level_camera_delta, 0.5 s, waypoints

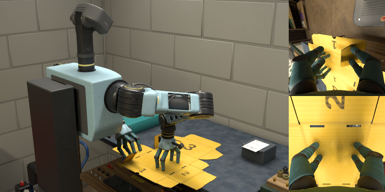R 99 802 1502, 0 100 0, -71 0 -70, 84, tips 19 -51 132, 19 49 132, -19 48 132, -19 -48 132. L -65 747 1506, 43 79 -44, -55 61 56, 64, tips 18 41 131, 19 -39 131, -19 -39 131, -19 41 131. Base. Camera 1669, 0 30 95, 100 1 0

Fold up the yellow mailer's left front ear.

R500504499500500500504t500499500i500503500m500503500r500497500 L523527477500500500499t500499500i500500500m500500500r500500500 B500500500
